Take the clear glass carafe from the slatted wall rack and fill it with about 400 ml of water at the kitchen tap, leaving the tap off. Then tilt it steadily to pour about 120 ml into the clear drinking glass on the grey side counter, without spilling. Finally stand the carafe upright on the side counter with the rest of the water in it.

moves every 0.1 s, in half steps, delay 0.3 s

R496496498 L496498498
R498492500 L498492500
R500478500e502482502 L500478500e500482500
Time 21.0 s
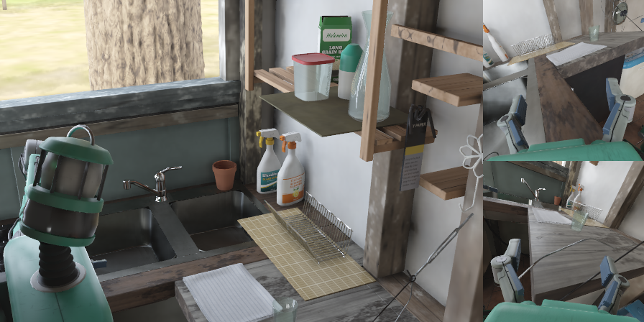C523 R512746489499507600600498501116e519696364 L397746603599515508508502400116e356658623

R498462498e502464502 L498462498e498466500
R498450496e500454500 L498450496e500454500
R498446496e500452498 L498444496e504450500
R500446498e500452500 L500444496e506448500
R500454498e502456502 L500452498e500456500
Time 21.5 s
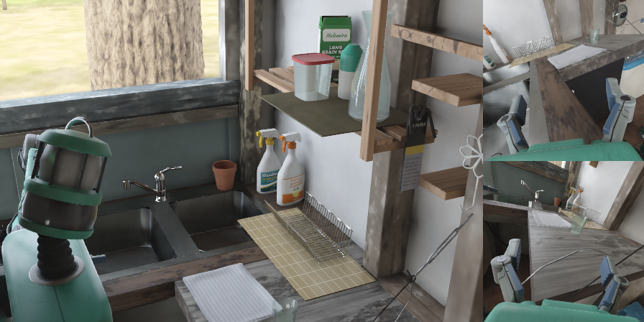C523 R512742489499507600600498501116e519692364 L397742604599515508508502400116e356654623

R498466496e502462506 L500466498e492468500
Re502478506 L498484498e490486500
R498494498
hold
L500494496
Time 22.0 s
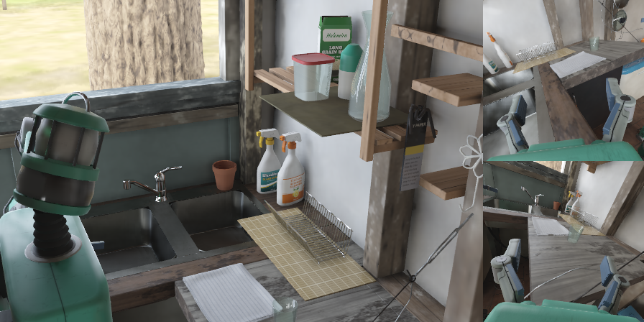C523 R512729489499507600600498501116e519680364 L397729604599515508508502400116e357641623

hold
hold
L502496496
L508498494498504500500
L518500490494508500500
L528502486492510500500
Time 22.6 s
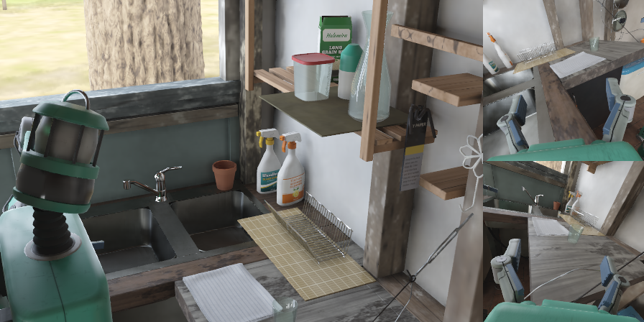C523 R512729489499507600600498501116e519679364 L397729603599515508508502400116e356641623

L538502482490514500500
L548502476486518502500
L556502472484520504500
L562500466484524506500
L566500462484528510500
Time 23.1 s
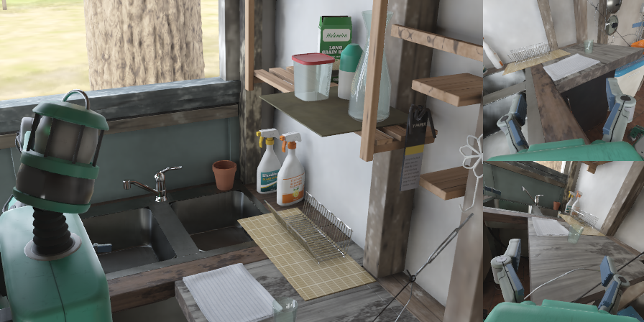C523 R512729489499507600600498501116e519679364 L402730602599515501502497400116e357641623

L572500460484528512500
L576496458488530514500e516486498
L576494456490530518500e518484498
L576492456494530520500e524484498
L576490458498528522500e526480498
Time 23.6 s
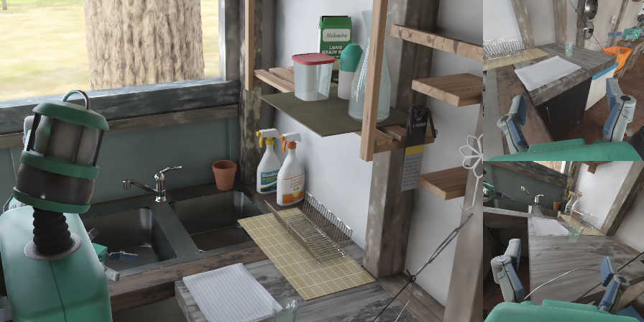C523 R512729489499507600600498501116e519679364 L419732594596519477481481404116e362639624

L578484462504526524500e526478496
L578480466510522526500e524476496
L580474470516516524500e528476494
L582468476520510522500e526476494
L582458484524504520500e526476492
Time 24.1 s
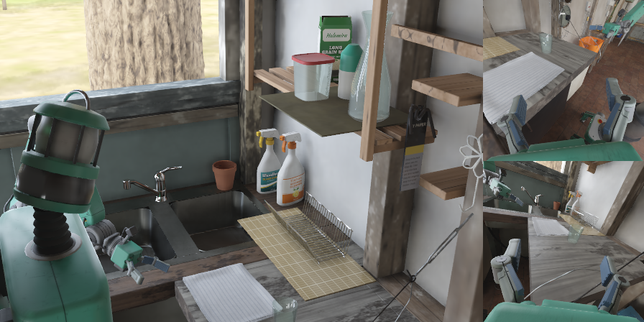C523 R512729489499507600600498501116e519679364 L442730582579534450459469414116e367634623

L584448492526496516500e528474490
L584436494528490510500e526476490
L584424496528484502500
L584408498526478496500
L578398498524476490500e520478490
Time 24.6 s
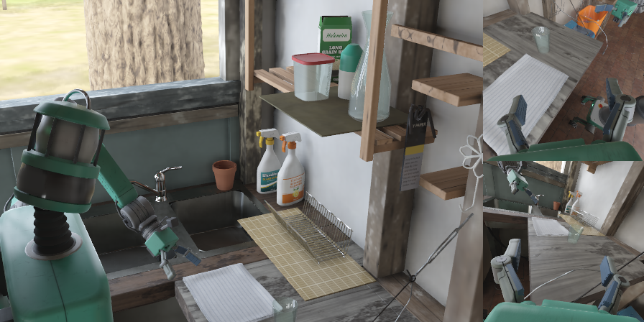C523 R512729489499507600600498501116e519679364 L465722577566559453458477412116e374628621

L574386498522472484500e520480488
L566378496518470478500e518484490
L556372492512470474500
L546368488508472470500
L534370486506474468500
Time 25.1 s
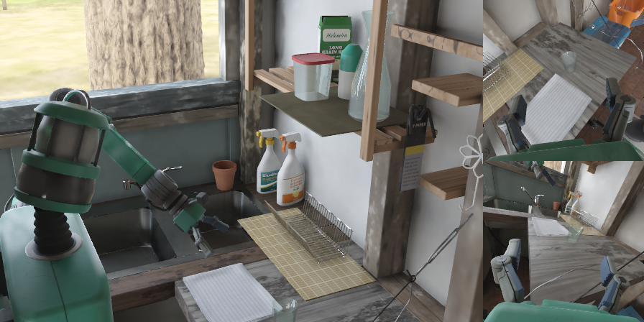C523 R512729489499507600600498501116e519679364 L486700577573564479474498403116e380621618

L524374484502476466500e514490492
L516382482500478468500e514492494
L508392482496482470500e512492494
L500402484496484470500e510492494
L496416486496488474500e510494496
